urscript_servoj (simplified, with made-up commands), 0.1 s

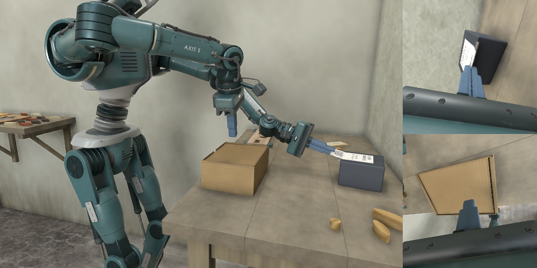R joints 97 35 -105 88 106 -68 48, 511 -116 164, 0 25 -97, 3 -97 -25, 0. L joints 75 3 -122 38 -8 -30 36, 767 79 86, 95 -10 -28, -28 3 -96, 0. Torso joints 466. Base. Camera 747 -858 346, -40 89 -23, 91 41 -1
right: servoj([1.6971, 0.6038, -1.8377, 1.5369, 1.8514, -1.1820, 0.8304])
right: rq_move(255)
left: servoj([1.3015, 0.0577, -2.1245, 0.6692, -0.1317, -0.5281, 0.6322])
left: rq_move(255)
set_torso([0.466])
set_base([0.000, 0.000, 0.0000])

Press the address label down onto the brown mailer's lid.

right: servoj([1.6973, 0.6023, -1.8373, 1.5349, 1.8523, -1.1833, 0.8299])
left: servoj([1.3100, 0.0636, -2.1272, 0.6840, -0.0950, -0.5208, 0.6032])
left: rq_move(254)
set_base([0.000, 0.000, 0.0001])
